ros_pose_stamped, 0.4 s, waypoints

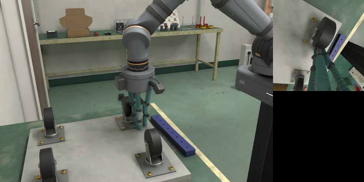R 545 -32 826, -4 -9 -100, -38 -92 9, 20. Base. Camera 754 651 1215, -26 -90 -36, -96 29 -2
pose: {position: {x: 0.5451, y: -0.0317, z: 0.8256}, orientation: {x: 0.980, y: -0.196, z: -0.012, w: 0.046}}
gripper: {position: 0.0195}
base: {forward: 0.0000, left: 0.0000, turn_left: 0.000}

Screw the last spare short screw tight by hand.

pose: {position: {x: 0.5392, y: -0.0305, z: 0.8256}, orientation: {x: 0.992, y: 0.118, z: 0.003, w: 0.047}}
base: {forward: 0.0000, left: -0.0001, turn_left: 0.000}
